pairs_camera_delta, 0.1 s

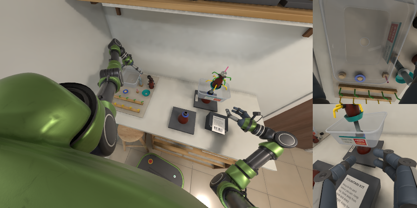R 467 41 648, -19 -58 79, 98 -7 18, 32, tips 0 -25 145, 12 24 147, -12 24 147. L -228 -281 928, 1 55 84, 97 19 -13, 126, tips 0 102 127, 12 -102 129, -12 -101 130. Base. Camera 720, 0 -55 -84

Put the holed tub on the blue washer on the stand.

R: position x=+0 y=+0 z=+0 grip=+1 thumb thumb_x=+0 thumb_y=+0 thumb_z=+0 index index_x=+0 index_y=+0 index_z=+0 middle middle_x=+0 middle_y=+0 middle_z=+0 | L: position x=+1 y=+9 z=+11 grip=-1 thumb thumb_x=+0 thumb_y=-4 thumb_z=+4 index index_x=+0 index_y=+5 index_z=+4 middle middle_x=+0 middle_y=+5 middle_z=+3 | base forward=+0 left=+0 turn_left=+0.0
